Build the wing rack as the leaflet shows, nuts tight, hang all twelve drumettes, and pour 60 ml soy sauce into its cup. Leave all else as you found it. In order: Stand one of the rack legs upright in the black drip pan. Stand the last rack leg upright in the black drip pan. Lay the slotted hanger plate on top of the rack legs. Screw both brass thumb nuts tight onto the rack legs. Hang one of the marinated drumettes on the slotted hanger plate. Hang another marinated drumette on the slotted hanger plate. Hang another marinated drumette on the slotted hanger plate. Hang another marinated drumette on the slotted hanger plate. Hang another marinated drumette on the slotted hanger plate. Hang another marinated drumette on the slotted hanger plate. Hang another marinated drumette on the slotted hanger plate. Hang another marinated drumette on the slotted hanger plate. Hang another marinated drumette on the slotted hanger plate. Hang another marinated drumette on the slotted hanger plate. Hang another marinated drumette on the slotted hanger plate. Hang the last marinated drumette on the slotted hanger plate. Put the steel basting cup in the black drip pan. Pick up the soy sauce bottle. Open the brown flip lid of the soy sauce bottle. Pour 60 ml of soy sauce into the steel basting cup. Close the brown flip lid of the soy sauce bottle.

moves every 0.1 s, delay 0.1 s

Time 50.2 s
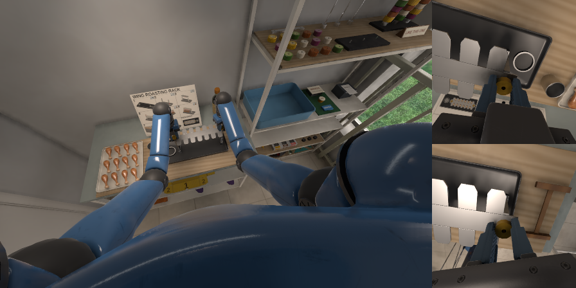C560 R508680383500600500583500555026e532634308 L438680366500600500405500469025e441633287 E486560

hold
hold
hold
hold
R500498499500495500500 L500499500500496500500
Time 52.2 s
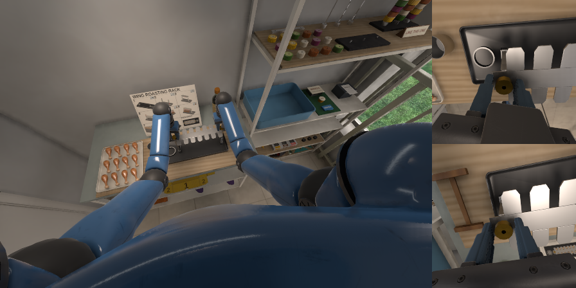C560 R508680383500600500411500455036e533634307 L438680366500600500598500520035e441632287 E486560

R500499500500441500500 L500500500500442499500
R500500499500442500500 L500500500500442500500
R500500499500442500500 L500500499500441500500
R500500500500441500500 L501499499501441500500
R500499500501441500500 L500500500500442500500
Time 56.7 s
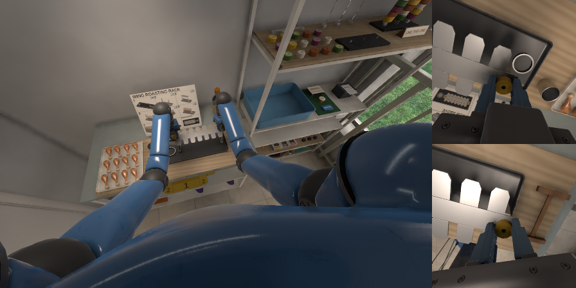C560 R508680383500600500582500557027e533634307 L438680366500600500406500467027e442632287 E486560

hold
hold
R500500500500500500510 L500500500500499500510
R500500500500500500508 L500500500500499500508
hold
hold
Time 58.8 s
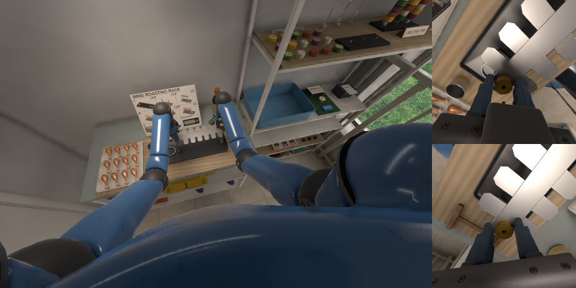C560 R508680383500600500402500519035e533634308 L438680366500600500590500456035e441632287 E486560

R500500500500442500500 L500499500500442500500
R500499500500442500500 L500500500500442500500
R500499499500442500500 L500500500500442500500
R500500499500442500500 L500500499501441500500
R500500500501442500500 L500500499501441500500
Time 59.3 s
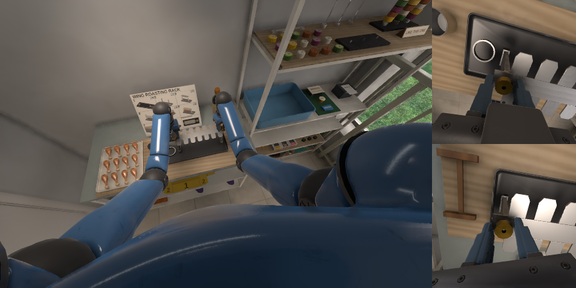C560 R508680383500600500439500421035e533634308 L438680366500600500580500560035e441632287 E486560

R500499500501441500500 L500500500500442500500
R501499499500441500500 L500499500500442499500
R500500500500442500500 L500499500500442500500
R500500500500442500500 L500500500500442500500
R500500500500441500500 L501500500500441500500
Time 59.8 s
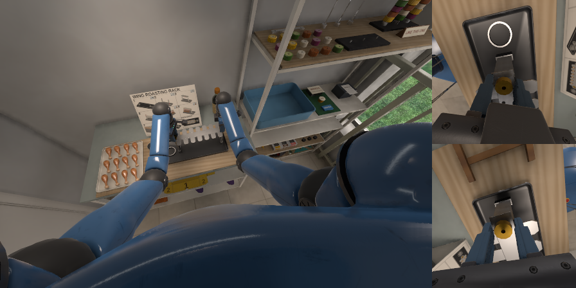C560 R508680383499600500533500406035e533634308 L438680366500600500493500600035e441632287 E486560

R500500500500442500500 L500500499500441500500
R500499499501442500500 L500499499500442500500
R500499499501442500500 L500499500500442500500
R500500499500445500465 L500500500500446500465
R500500500500466500500 L500500500500466500500
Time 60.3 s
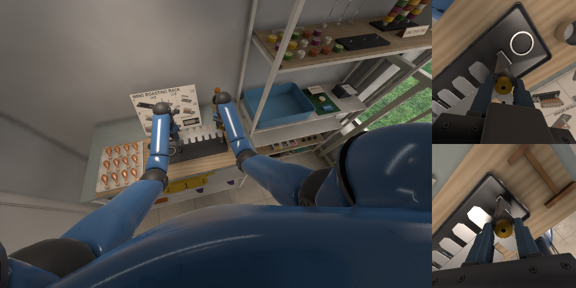C560 R508680383500600500599500487035e533634308 L438680366500600500408500539035e441632287 E486560

R500500500500488500500 L500500499500488500500
hold
hold
hold
R500499500500505500500 L500499500500504500500
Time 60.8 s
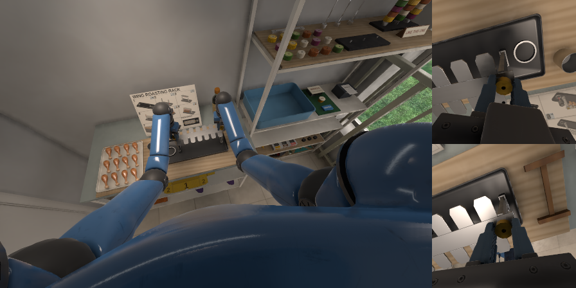C560 R508680383500600500600500507027e533634308 L438680366500600500402500520027e441632287 E486560

R500499500500525500500 L500499500500525500500
R500500500500546500500 L500499500500547500500
R500500500500556500500 L500499500500556500500
R501500499500559500500 L500499500501558500500
R501500499500559500500 L500499500500558500500
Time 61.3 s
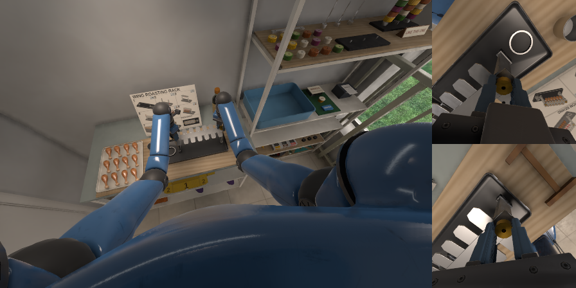C560 R508680383499600500574501433027e533634307 L438680366500600500446500584027e441632286 E486560

R500499500499558500500 L500499500500558500500
R500500500499558500500 L500499500500559500500
R500500499499559500500 L500499500500559500500
R500500499500559500500 L500499499500558500500
R500499499499558500500 L500499499500558500500
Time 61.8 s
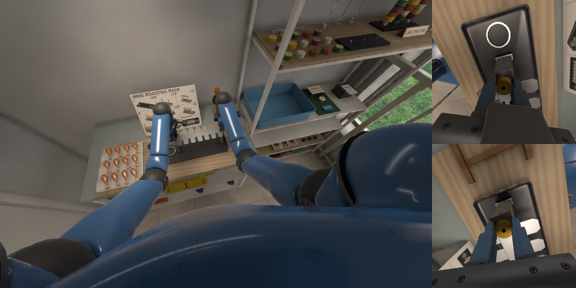C560 R508680383500600501484501401027e533634307 L438680366500600500542500591027e441632287 E486560

R501499499499558500500 L500499499500559500500
R501500499500559500500 L500499499500559500500
R500500499500559500500 L500499499500559500500
R500500499500558500500 L500499499500559500500
R500500499500558500500 L500499499500558500500
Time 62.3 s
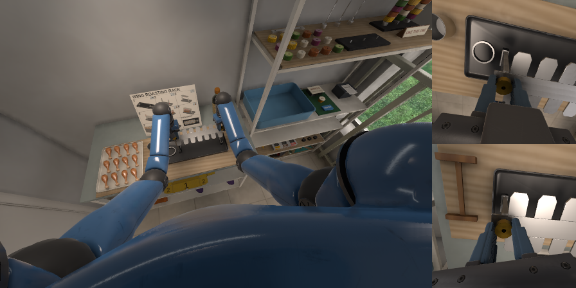C560 R508680383500600501402500481027e533634307 L438680366500600500600500492027e441633286 E486560

R500500499500559500500 L500499500500558500500
R500500499500559500500 L500499500500559500500
R500500499500559501500 L500499499500559501500
R500500499500558501500 L500499499500558501500
R500500499500558500500 L500499499500558500500
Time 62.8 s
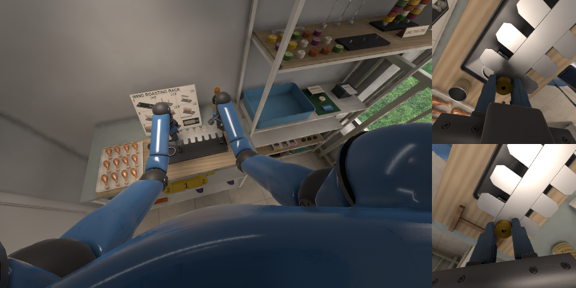C560 R508680383500600500431500572027e533634307 L438680366500600500548500412027e441632286 E486560

R500500499500559500500 L500499500500559500500
R500500499500559500500 L500499500500559500500
R500500499500558500500 L500499500500558500500
R499500499500558500500 L500499499500558500500
R499500499500559500500 L500499499500559501500
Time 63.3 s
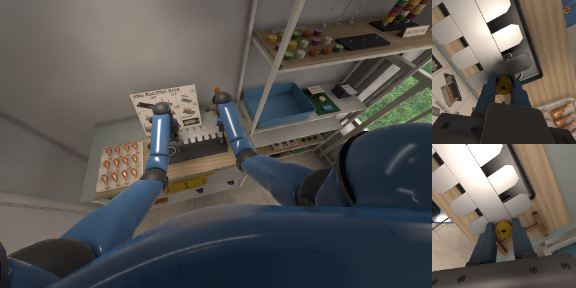C560 R508680383500600500544500590027e533634308 L438680366500600500434500425027e441632287 E486560

R500500499500555500500 L500499500500555501500
R500500500500534501500 L500499500500534500500
R500499500500512500500 L500499500500512500500
hold
hold
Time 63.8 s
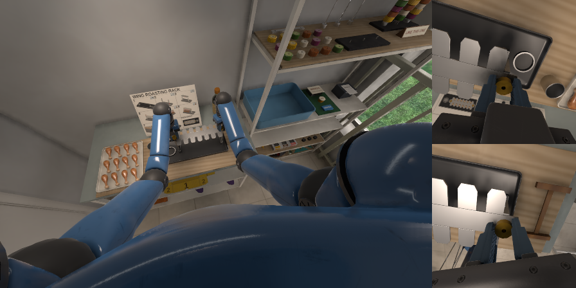C560 R508680383500600500583500556027e533634308 L438680366500600500405500468027e441632287 E486560

R500499500500500500510 L500499500500500500510
R500499500500500500508 L500499499500500500508
hold
R500500499
L500500500
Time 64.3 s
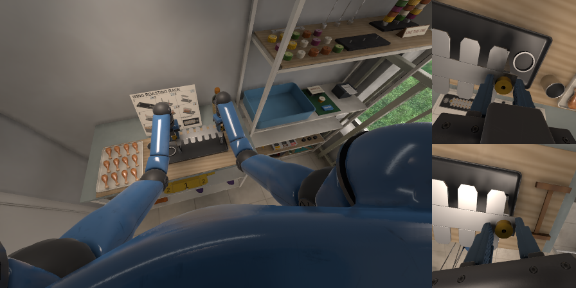C560 R508680383500600500583500556037e533634308 L438680366500600500405500468035e442632286 E486560

L500500500
R500500500500496500500 L500500500500496500500
R500499500500475500500 L500500500500475500500
R500499500500453500500 L500500499500453500500
R500499500500444500500 L500500499500444500500
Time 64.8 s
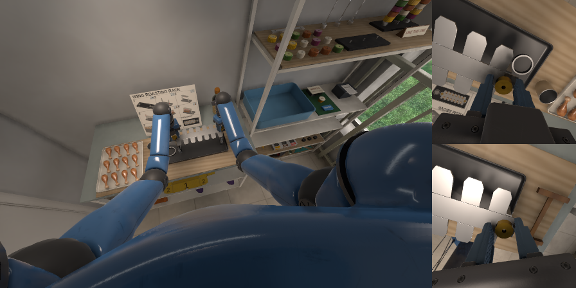C560 R508680383500600500558500582035e532634308 L438680366500600500423500436035e441632287 E486560

R500500499500442500500 L500500499500442500500
R500500499500442500500 L500500500500442500500
R500500500500442500500 L500499500500442500500
R500499500500441500500 L500499500500441500500
R501499500499441500500 L500500500500441500500
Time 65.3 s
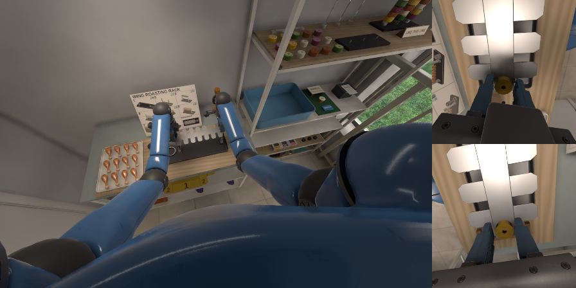C560 R508680383500600500453500588035e533634307 L438680366500600500522500403035e441632287 E486560

R501500500499442500500 L500500500500442500500
R500500500500442500500 L500500500500442500500
R500500499500442500500 L500499499500442500500
R500500499500441500500 L500499499500441500500
R500499500500441500500 L500500500500441499500
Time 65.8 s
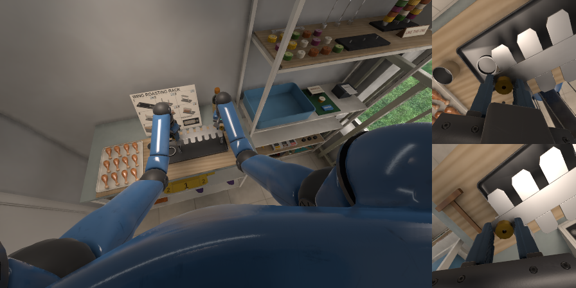C560 R508680383500600500400500497035e533634307 L438680366500600500597500476035e441632287 E486560

R500499500500442500500 L500500500500442499500
R500500500500442500500 L500500500500442500500
R500500500500442500500 L500500500500442500500
R500500500500442500500 L501500499500442500500
R500499499500442500500 L500499499500442500500
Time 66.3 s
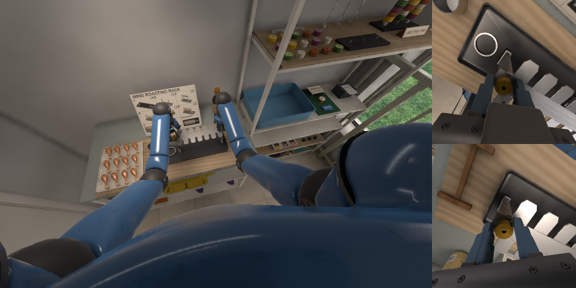C560 R508680383500600500458500409035e533634307 L438680366500600500565500576035e441632286 E486560

R500499499500441500500 L500499500500441500500
R500500500500441500500 L500499500500441500500
R500500500500442500500 L500500500500442500500
R500500500500442500500 L500500500500442500500
R500500500500442500500 L500500500500442500500
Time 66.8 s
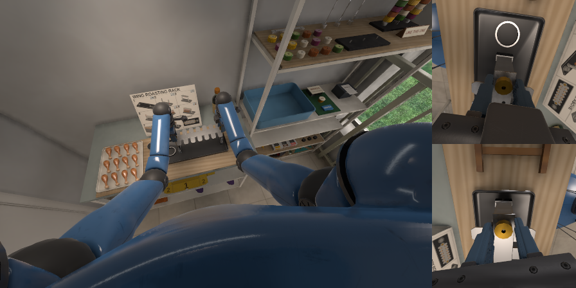C560 R508680383500600500562500422035e533634308 L438680366500600500461500592035e441632287 E486560

R500499500500441500500 L500499499500441500500
R500499499500441500500 L500499499500441500500
R500499499500446500465 L500500500500446500465
R500500500500467500500 L500500500500467500500
R500500500500488500500 L500500500500488500500
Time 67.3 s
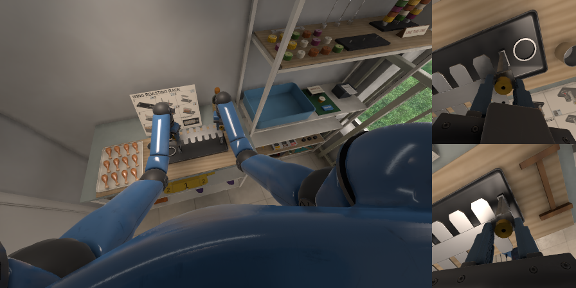C560 R508680383500600499600500505035e533634308 L438680366500600500402500522035e441632287 E486560

hold
hold
hold
R500499500500504501500 L500499500500504500500
R500500500500525500500 L500499500500525500500
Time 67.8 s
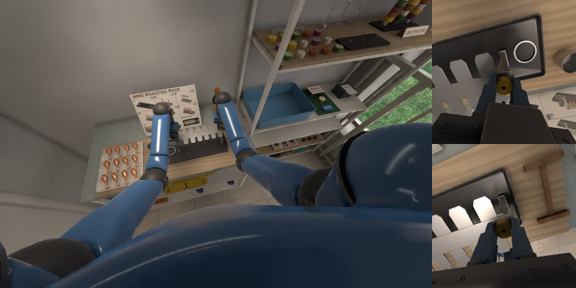C560 R508680383500600499600500505026e533634308 L438680366500600500402500522025e441632287 E486560

R500500500500547500500 L500499500500547500500
R500500500501556500500 L500499500501556500500
R500500500501558500500 L500499499501558500500
R500500500500559500500 L500499500500559500500
R500500500500558500500 L500499500500558500500
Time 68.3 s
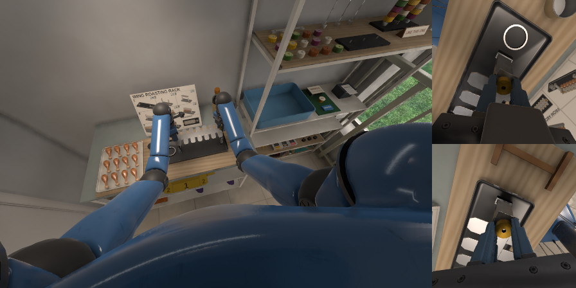C560 R508680383500600500557500418026e533634308 L438680366500600500466500594025e441633286 E486560

R500500500500558500500 L500499500500558500500
R500500499500559500500 L500499500500559500500
R500500499500559500500 L500499499500559500500
R500500499500558500500 L500499499500558500500
R500500499500559500500 L500499500500559500500
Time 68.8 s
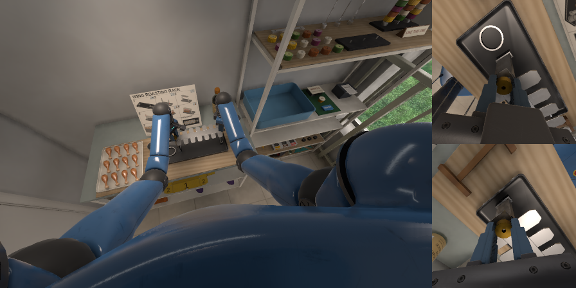C560 R508680383500600500453500412026e533634307 L438681366500600500569500573025e441633286 E486560

R500500499500559500500 L500499500500559500500
R500500499500558500500 L500499499500558500500
R500500499499558500500 L500499499500558500500
R500500499499558500500 L500499499500558500500
R500500499500559500500 L500499499500559500500
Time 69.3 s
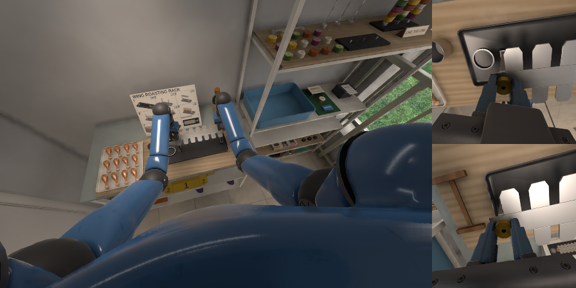C560 R508680383500600500400500503026e533634307 L438681366501600500596499471025e441632286 E486560

R500500498500559500500 L500499499500559501500
R500500499500558500500 L500499499500558501500
R500500499500558501500 L500499500500558500500
R500500499500559501500 L500499500500559500500
R500500499500558500500 L500499499500559500500
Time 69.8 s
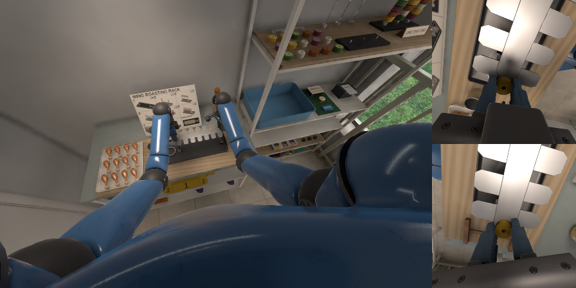C560 R508680383501600500458500591026e533634307 L438681366500600500516500401025e441632287 E486560

R500500499500558500500 L500499499500559500500
R500500499500559501500 L500499500500558500500
R500500499500559501500 L500499500500558500500
R500500499500558501500 L500499499500558500500
R499500500500555500500 L500499499500555500500
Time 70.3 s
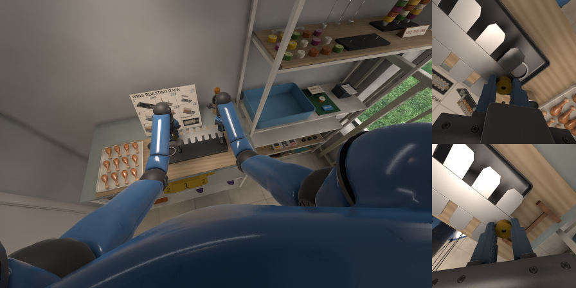C560 R508680383500600500570500571026e533634307 L438681366500600500414500450025e441632287 E486560

R499500500500534500500 L500499499500534500500
R500499499500512501500 L500499500500512500500
hold
hold
R499499500500500500510 L500499499500500500510
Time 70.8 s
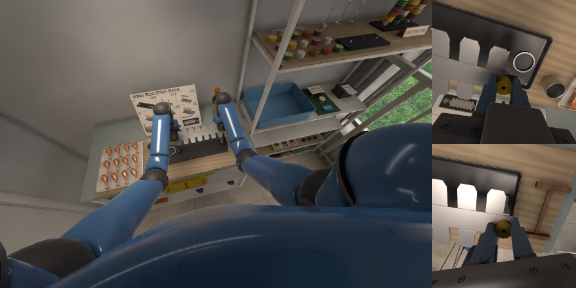C560 R508680382500600500583500556026e533634307 L438681366500600500405500468025e441632287 E486560

hold
hold
hold
R501500500500496500500 L500500500500496500500
R501500500500475500500 L500500500500475500500
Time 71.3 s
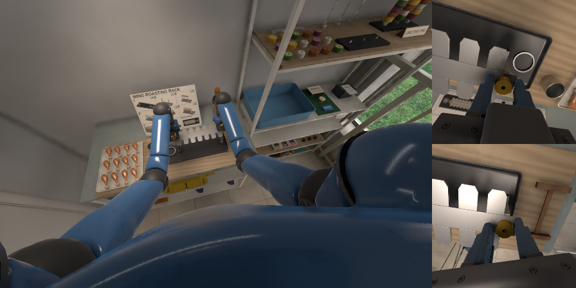C560 R508680383500600500582500558036e533634308 L438681366500600500406500466035e442632287 E486560

R500500500500453500500 L500500500500453500500
R500500499500444500500 L500500500500444500500
R500500499500442500500 L500500499500442500500
R500499500500441500500 L500500499500441500500
R500499500500442500500 L500500500500442500500
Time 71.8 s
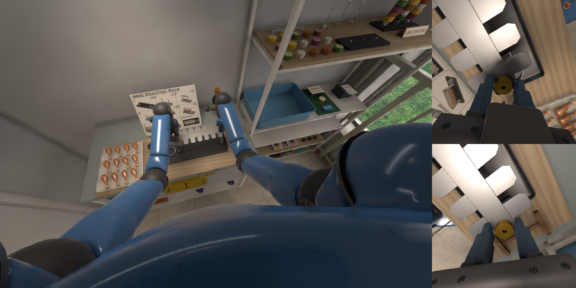C560 R508680383500600500495500600036e533634307 L438681366500600500478500402035e441632287 E486560

R500500500500442500500 L500500500500442500500
R500500500500441500500 L500499500500441500500
R500500500500441500500 L500499499500441500500
R500499499500442499500 L500500500500442500500
R500499499500442499500 L500500500500442500500
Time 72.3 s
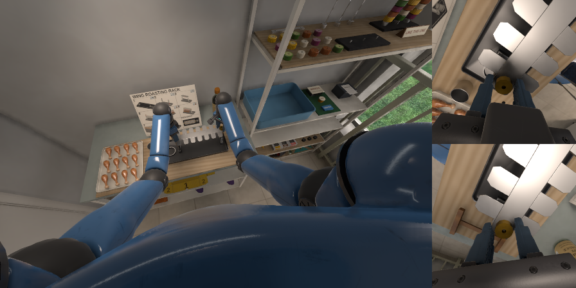C560 R508680383500600500409500540036e533634307 L438681366500600500578500437035e441632287 E486560

R500500500500442500500 L500499500500442500500
R501500500500442500500 L500499499500442500500
R501500500500441500500 L501500500500441500500
R500500500500441500500 L501500500500441500500
R500499500500442500500 L500500500500442500500
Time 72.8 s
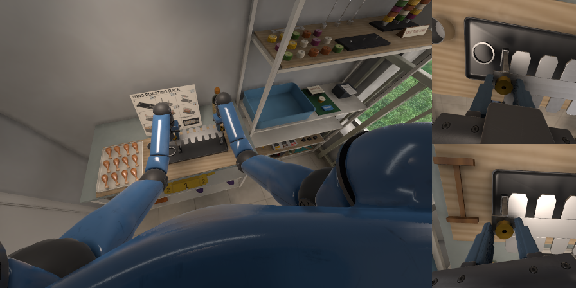C560 R508680383500600500431500428036e533634307 L438681366500600500586500551035e441632287 E486560

R500499499500442500500 L500500499500442500500
R500499499500442499500 L500499499501442500500
R500500500500441499500 L500499500501441500500
R499500500500441500500 L500500500500441500500
R500500500500442500500 L500500500500442499500
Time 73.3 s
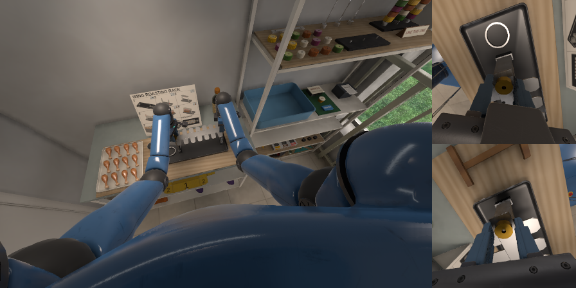C560 R508680383500600500523500403036e533634308 L438681366500600500504500600035e442632287 E486560

R500500500500442500500 L500500500500442500500
R500499499500442500500 L500500500500442500500
R500499499500442500500 L500499500500442500500
R500500499500442500500 L500499499500441500500
R500500500500445500465 L500499499500445500465
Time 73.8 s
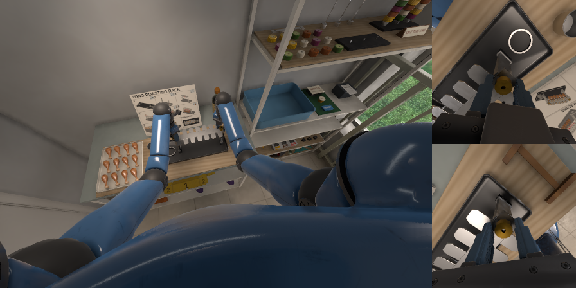C560 R508680383500600500597500476036e533634307 L438681366500600500412500548035e441632287 E486560

R500500500500466500500 L500500499500466500500
R500499500500488500500
L500500500
hold
hold
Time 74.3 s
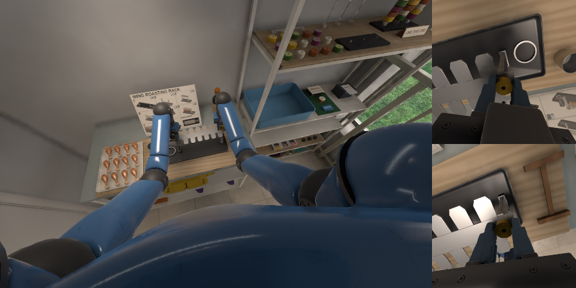C560 R508680383500600500600500507027e533634308 L438681366500600500402500520027e441632287 E486560

R500500500500504500500 L500500500500504500500
R500500500500525500500 L500500500500524500500
R500500500500547500500 L500500500500547500500
R500500500500557500500 L500500500500557500500
R500500500500558500500 L500500500500558500500
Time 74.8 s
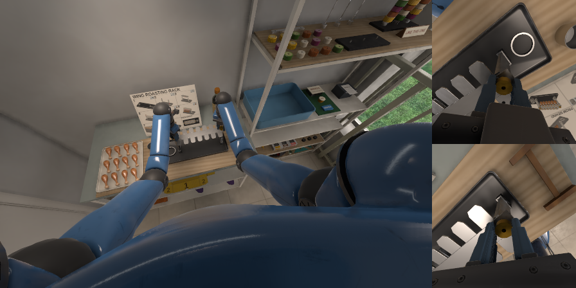C560 R508680383500600500587500450027e533634308 L438681366500600500429500571027e442632287 E486560

R500500500500558500500 L500500500500558500500
R501500500500559500500 L500500500500559500500
R501500499500559500500 L500500500500559500500
R500500499500559500500 L500500500500559500500
R500500499500559500500 L500500499500558500500
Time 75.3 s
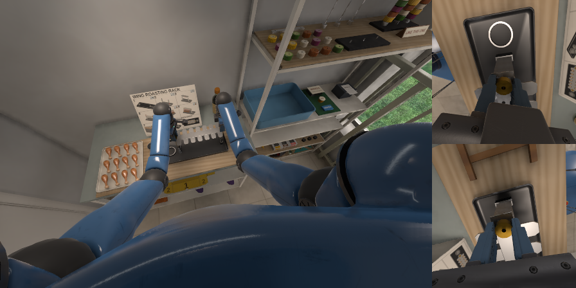C560 R508680383500600500494500400027e533634307 L438681366500600500533500595027e442632287 E486560

R500500499500558500500 L500500499500558500500
R500500499500558500500 L500500499500559500500
R500500499499559500500 L500500500500559500500
R500500500500559500500 L500500500500559500500
R500500500500559500500 L500500500500559500500
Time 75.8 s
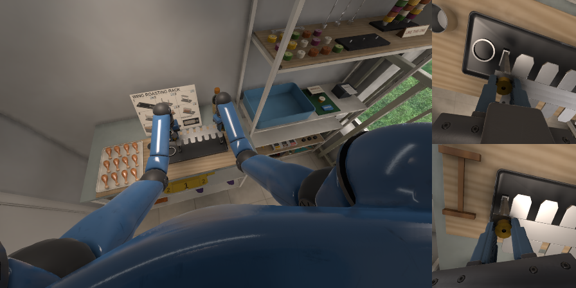C560 R508680383500600500408500461026e532634307 L438681366500600500599500514026e441633286 E486560

R500500499500560500500 L500500499500560500500
R500500499500556500500 L500500499500556500500
R500500500500535500500 L500499499500535500500
R500500500500513500500 L500499500500513500500
hold
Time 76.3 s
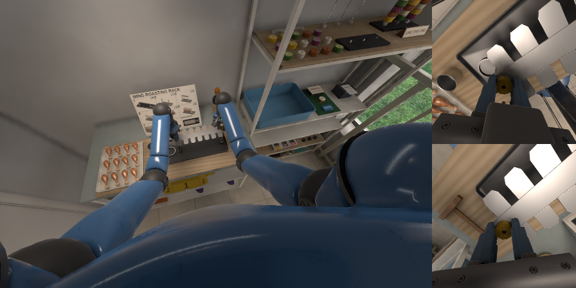C560 R509681383500600500406500535026e533634308 L438681366500600500581500442026e442633286 E486560

hold
R500500500500514500500 L500499500500514500500
R500500500500526500500 L500499500500526500500
R500499500500521500500 L500499500500520500500
hold
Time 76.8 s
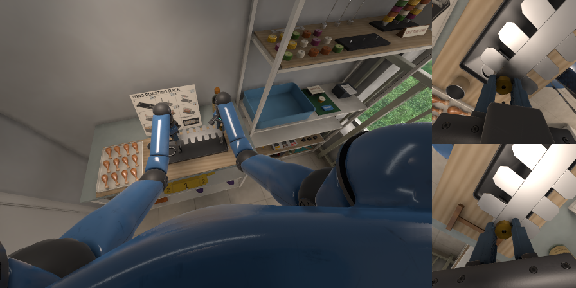C560 R508681383500600500417500556027e533634308 L438681366500600500565500424027e441632287 E486560

hold
hold
R500499499500515500500
R500499499500528500500
R500500500501521500500
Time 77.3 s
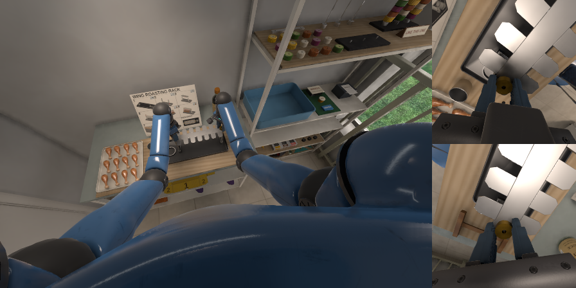C560 R508680383500600500431500572028e533634308 L438681366500600500564500423027e441632287 E486560

hold
R500500499500501500500
hold
R500500499500504500500
R500500499500521500500
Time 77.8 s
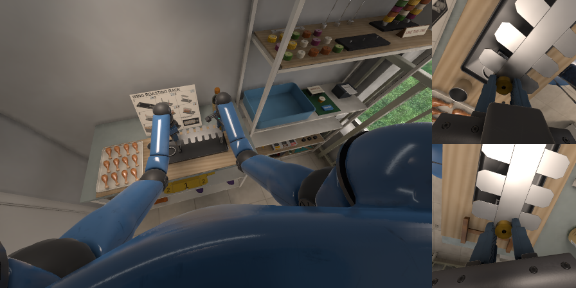C560 R508680383500600500437500578027e533634307 L438681366500600500564500423027e441632287 E486560

R501500500500539500500
R501500500500547500500
R500500499500549500500
R500500499500550500500
R500499499500550500500
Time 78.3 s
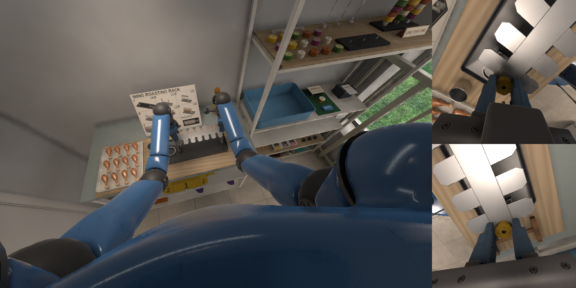C560 R508681383500600500516500599028e532634307 L438681366500600500564500423027e441632286 E486560

R500499499500550500500
R500499499500546500500
R500500499500529500500
R500500499500511500500
hold
